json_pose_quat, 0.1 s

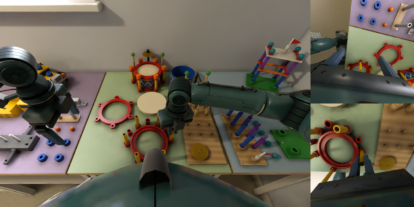R 386 -67 76, 0 0 -100, 26 -97 0, 14. L 343 269 185, 1 -1 -100, 100 0 1, 100. Base. Head 0 48. Camera 108 0 545, 67 0 -74, 0 -100 0
{"right": {"position": [0.386, -0.067, 0.076], "rotation": [0.001, -0.991, -0.132, 0.000], "gripper": 0.014}, "left": {"position": [0.343, 0.269, 0.185], "rotation": [0.007, 0.707, 0.707, 0.002], "gripper": 0.100}, "base": [0.000, 0.000, 0.000], "head": [0.000, 0.838]}

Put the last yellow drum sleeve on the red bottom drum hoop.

{"right": {"position": [0.386, -0.067, 0.067], "rotation": [0.001, -0.991, -0.133, 0.000], "gripper": 0.008}}
